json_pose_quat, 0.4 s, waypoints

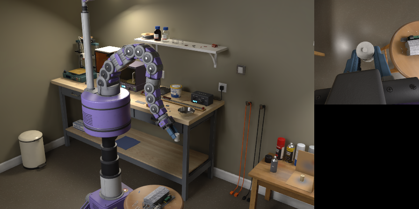R 131 -558 1055, 12 -67 -73, -98 -18 0, 29. Base. Camera -1317 -1912 2040, 64 68 -36, 72 -69 -1
{"arm": {"position": [0.131, -0.558, 1.055], "rotation": [0.234, 0.715, -0.597, 0.280], "gripper": 0.029}, "base": [0.000, 0.000, 0.000]}

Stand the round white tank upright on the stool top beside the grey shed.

{"arm": {"position": [0.016, -0.557, 0.953], "rotation": [0.264, 0.648, -0.667, 0.257], "gripper": 0.000}}
